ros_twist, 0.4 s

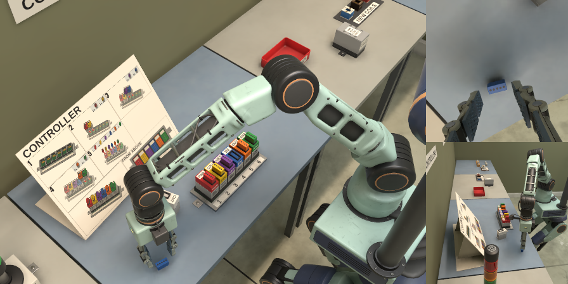R 347 455 68, -6 1 -100, -31 -95 1, 49. Base. Camera -85 769 1167, 40 -47 -79, -76 -65 0

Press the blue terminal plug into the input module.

twist: {linear: {x: -0.006, y: 0.004, z: 0.000}, angular: {x: -0.02, y: -0.13, z: 0.00}}
gripper: {position: 0.049}
cmd_vel: {linear: {x: 0.000, y: 0.000}, angular: {z: 0.000}}
